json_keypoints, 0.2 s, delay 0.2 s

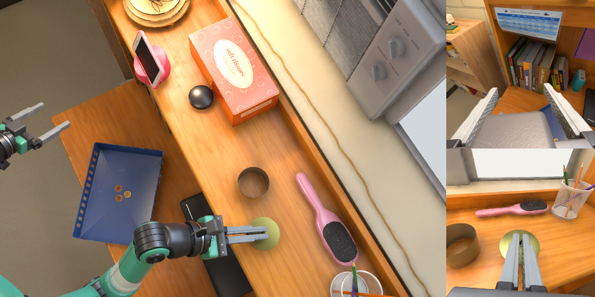R 377 -421 614, 60 -65 -46, -73 -68 0, 4. L 335 200 484, 84 0 -54, 0 -100 0, 80. Base. Camera 241 -416 1550, 25 17 -95, 57 -82 0
{"right": {"points": [304.6, -342.7, 669.2, 386.0, -412.8, 614.4, 368.2, -429.3, 614.4]}, "left": {"points": [234.4, 199.8, 549.0, 335.4, 149.7, 484.3, 335.5, 249.7, 484.3]}, "base": [0.0, 0.0, 0.000]}

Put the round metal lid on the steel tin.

{"right": {"points": [349.2, -298.8, 701.4, 431.9, -362.5, 641.2, 418.3, -377.1, 641.3]}, "left": {"points": [234.6, 199.8, 549.1, 335.5, 149.7, 484.3, 335.6, 249.7, 484.3]}, "base": [0.0, -0.2, 0.000]}
